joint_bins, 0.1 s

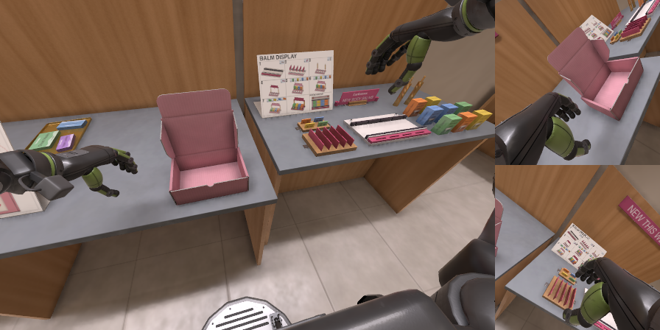R joints 78 69 -23 102 74 -102 20, 447 -422 1207, 19 0 -98, 98 0 19, 64, tips 15 8 124, 21 86 125, 4 86 125, -12 86 121, -27 89 109. L joints 63 71 -49 129 72 -64 27, 444 215 1018, 17 -9 -98, -85 48 -19, 50, tips 15 -14 124, 21 -79 126, 4 -80 125, -12 -79 121, -28 -82 109. Torso joints 386. Base. Camera 100 -19 1357, 68 -16 -71, -23 -97 0

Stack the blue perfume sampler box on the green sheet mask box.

129 127 128 128 127 128 128 169 128 128 128 128 128 128 128 128 128 128 128 128 128 128 128 128 128 128 128 128 129 127 134 128 128 128 128 128 128 128 128 128 128 128 128 128 128 128 128 130 131 130
